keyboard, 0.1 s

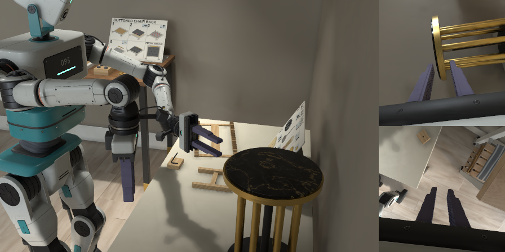R -143 562 831, 0 100 -2, 4 -2 -100, 24. L 90 605 1149, 64 0 -77, 0 100 0, 36. Base. Camera 930, 0 42 91, 100 0 0

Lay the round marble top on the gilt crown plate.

esc
